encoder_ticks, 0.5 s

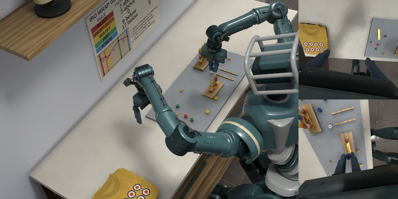R joints 127 34 -111 105 -61 84 -35, 418 -124 966, 1 0 -100, -99 -15 -1, 16. L joints -14 130 34 95 131 -98 26, 390 342 1087, 0 0 -100, 0 -100 0, 110. Torso joints 264. Base. Camera -439 1055 2289, 52 -46 -72, -73 -68 -10
3489,2431,789,3240,1354,3006,1651,16,1883,3531,2437,3134,3534,928,2345,110,264,0,0,2048

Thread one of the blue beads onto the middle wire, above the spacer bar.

3471,2434,780,3255,1334,2984,1660,0,1883,3531,2437,3134,3534,928,2345,110,264,0,0,2048
